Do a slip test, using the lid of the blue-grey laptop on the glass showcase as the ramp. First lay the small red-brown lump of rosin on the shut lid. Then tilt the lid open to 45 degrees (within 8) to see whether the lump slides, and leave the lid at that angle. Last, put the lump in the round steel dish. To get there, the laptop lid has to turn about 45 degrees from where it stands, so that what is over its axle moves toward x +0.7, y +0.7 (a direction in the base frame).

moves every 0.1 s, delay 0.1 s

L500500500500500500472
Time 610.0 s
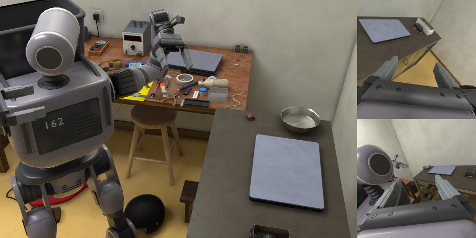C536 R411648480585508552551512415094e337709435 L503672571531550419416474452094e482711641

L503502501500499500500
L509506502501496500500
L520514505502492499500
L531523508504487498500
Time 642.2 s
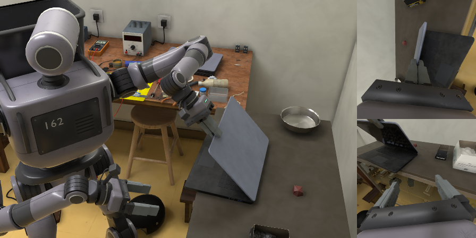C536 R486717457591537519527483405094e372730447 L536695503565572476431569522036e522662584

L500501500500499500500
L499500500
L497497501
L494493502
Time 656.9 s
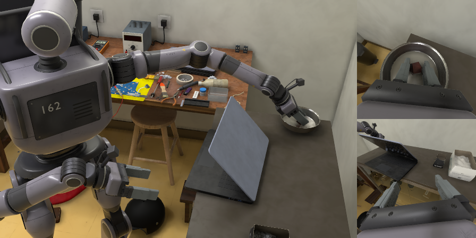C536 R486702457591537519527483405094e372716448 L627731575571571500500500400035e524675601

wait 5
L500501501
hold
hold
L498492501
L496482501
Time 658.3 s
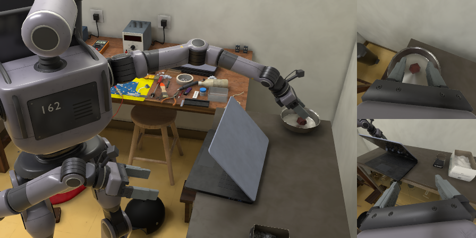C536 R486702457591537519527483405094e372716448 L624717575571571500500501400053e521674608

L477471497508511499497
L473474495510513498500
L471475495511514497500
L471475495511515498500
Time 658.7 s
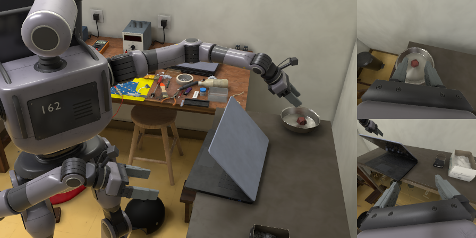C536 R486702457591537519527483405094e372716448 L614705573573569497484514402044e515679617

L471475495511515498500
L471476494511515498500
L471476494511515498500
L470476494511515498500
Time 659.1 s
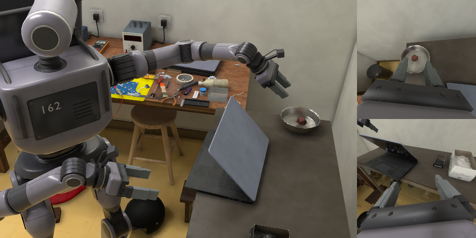C536 R486702457591537519527483405094e372716448 L601694571574567492463530412044e511682623

L470476494511515498500
L470478492511515499500e498505501
L468483487511515499500
L467489482511515498500
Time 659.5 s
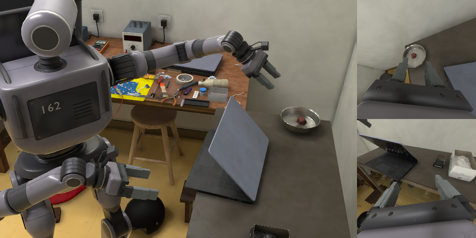C536 R486702457591537519527483405094e372715448 L587684569574566486446545428044e509684625

L470495481509512498500
L476498483507509499500
L479499484506508500500
L478499484507509499500
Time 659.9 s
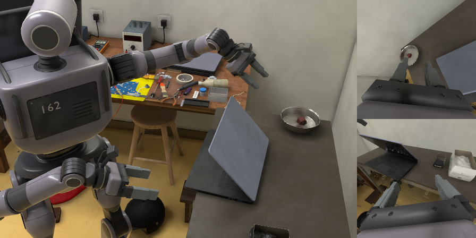C536 R486702457591537519527483405094e372715448 L575681561573566483437555445044e509683625

L471499479508511499500
L465499474510514499500e507496493
L461498472511515498500e509494491
L460498473511515498500e510491489
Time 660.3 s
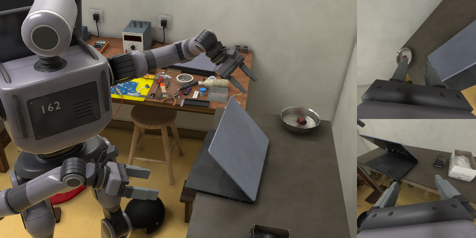C536 R486702457591537519527483405094e372716448 L562681552571567479430563465044e511681622

L461498473511515498500e512488486
L462498472511515498500
L461499472511515498500
L462501473511515498500
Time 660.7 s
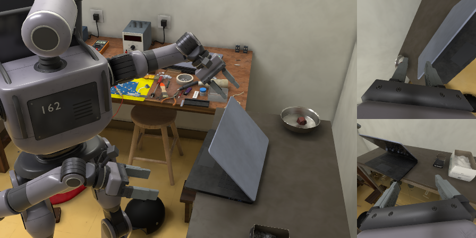C536 R486702457591537519527483405094e372716448 L545679540568568474428569493044e517675615

L472507473510513499500
L483514474508511499500
L492520476506509499500
L498522479505507499500
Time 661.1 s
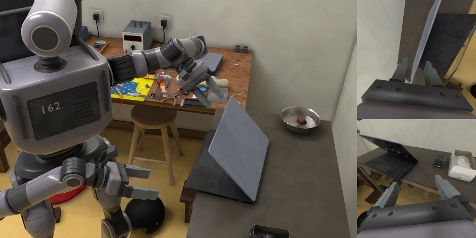C536 R486702457591537519527483405094e372716448 L534683528565570472431571516044e522670606

L505520485503504500500
L511518490501502500500
L514517494
L514515496
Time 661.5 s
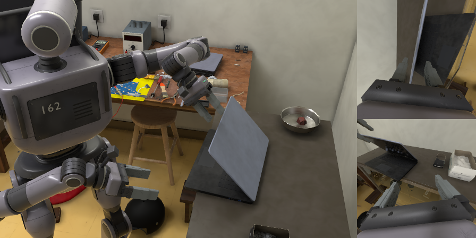C536 R486702457591537519527483405094e372716448 L537692522564571471432570522044e522671604

L511512497
L508508498
L505504499
hold
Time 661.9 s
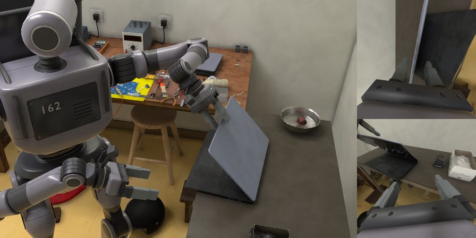C536 R486702457591537519527483405094e372716448 L541697521564571471432570522044e522672605

hold
L499500500500500500494
hold
hold
hold
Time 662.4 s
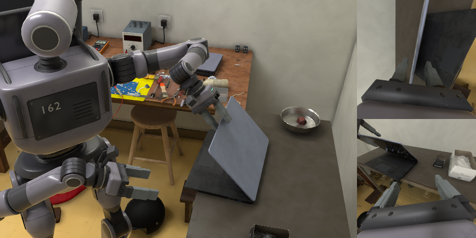C536 R486702457591537519527483405094e372716448 L541697521564571471432570522038e522672605

L500500500500500500494
hold
L500500500500500500494
hold
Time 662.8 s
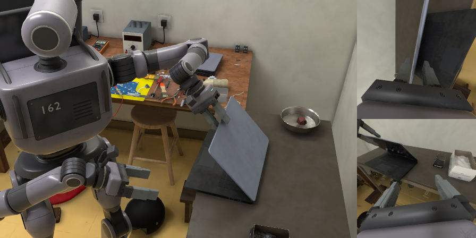C536 R486702457591537519527483405094e372716448 L541697521564571471432570522027e522672605

L500500500500500500494
hold
L500500500500500500494
hold
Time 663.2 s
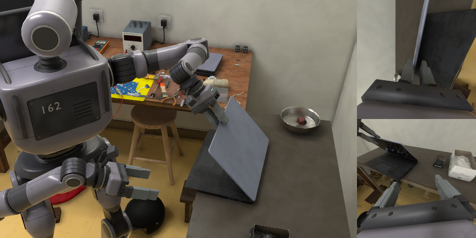C536 R486702457591537519527483405094e372716448 L541697521564571471432570522015e522672605

L500500500500500500495
hold
L500500500500500500497
hold
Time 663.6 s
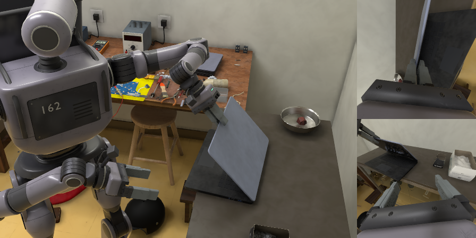C536 R486702457591537519527483405094e372716448 L541697521564571471433570522006e522672605

L500501500500500500497
hold
hold
L500500500500500500504
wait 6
L503500499
L508500498
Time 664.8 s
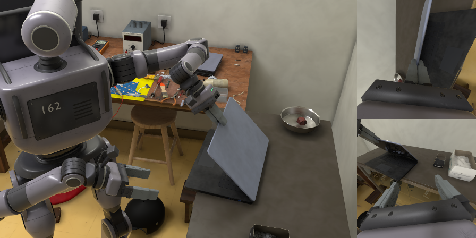C536 R486702457591537519527483405094e372716448 L541697521564571471433570522006e522672605

L516500497500499500500
L522500496
L525500495500498500500
L526501495500498500500
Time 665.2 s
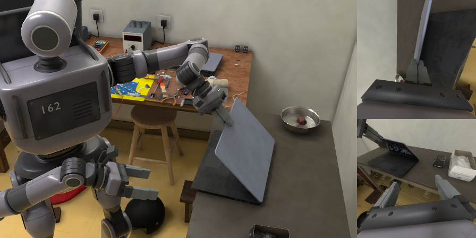C536 R486702457591537519527483405094e372716448 L549697519564571471432570522006e523672604

L526501495500498500500
L526501495500498500500
L526501495500498500500e501494494
L526501495500498500500e502493494
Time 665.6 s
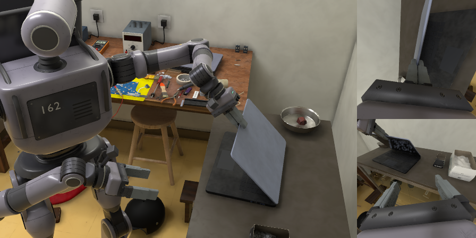C536 R486702457591537519527483405094e372716448 L560697516565571473432570520006e523671602

L525501495500498500500e503497492
L524501495500498500500
L524501495500498500500
L525501495
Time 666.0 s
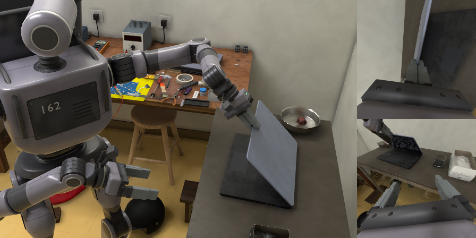C536 R486702457591537519527483405094e372716448 L571697514565571474431570519006e525670599

L526501495500498500500
L525501495
L524501495500498500500
L523501496
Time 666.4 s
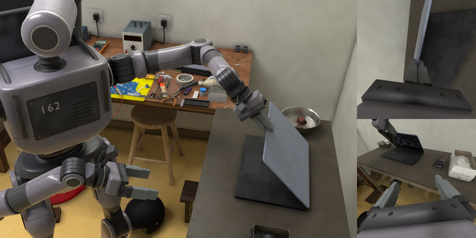C536 R486702457591537519527483405094e372716448 L581697512566571475431570517006e526669594

L520501496
L515501497500499500500
L510501498
L507501499500499500500
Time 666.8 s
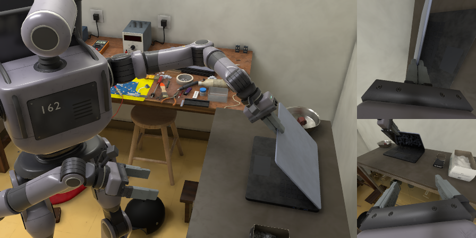C536 R486702457591537519527483405094e372716448 L587697511566571476431570517006e527668591

hold
hold
hold
L501501500500500500538
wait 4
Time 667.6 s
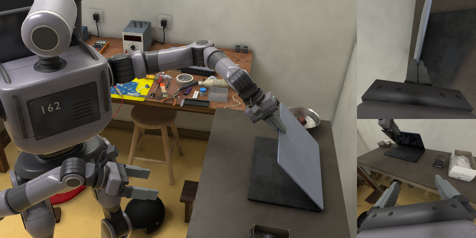C536 R486702457591537519527483405094e372716448 L588697511566571476431570517007e527668590

hold
hold
hold
L498497500
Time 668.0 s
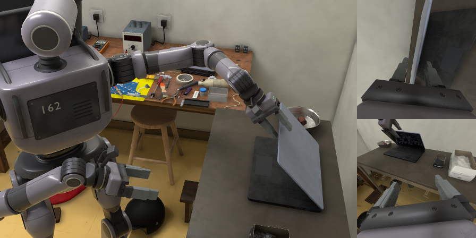C536 R486702457591537519527483405094e372716448 L588697511566571476431570516044e527668590

L494493501
L489488503
L484483504
L477481506500500500536
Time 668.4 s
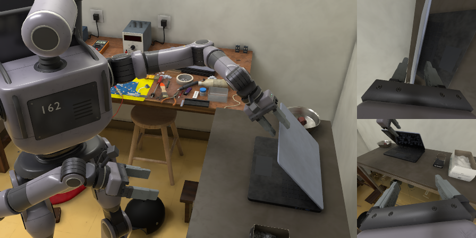C536 R486702457591537519527483405094e372716448 L584693511566571476431570517044e526667592

L470483507
L465486508
L463490508
L467493508
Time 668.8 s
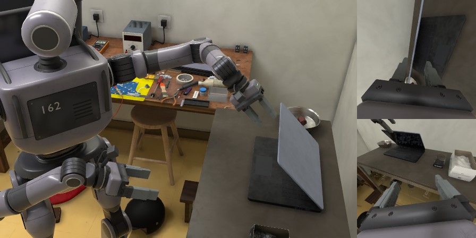C536 R486702457591537519527483405094e372716448 L571686515566571476431570516047e525667597

L475495506
L485498503
L493500501
hold
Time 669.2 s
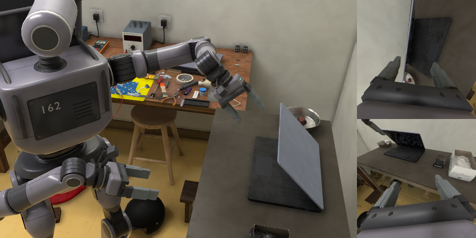C536 R486702457591537519527483405094e372716448 L561684517566571476431570517080e525668598

hold
L501500500
hold
hold
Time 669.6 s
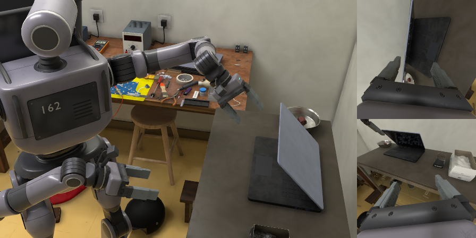C536 R486702457591537519527483405094e372716448 L561684517566571476431570517080e525668598

hold
hold
hold
hold
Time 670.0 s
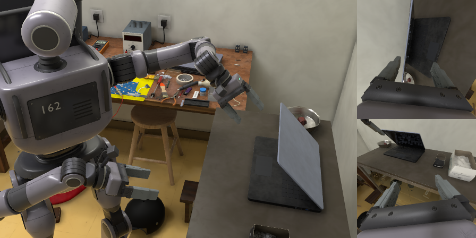C536 R486702457591537519527483405094e372716448 L561684517566571476431570517080e525668598

done
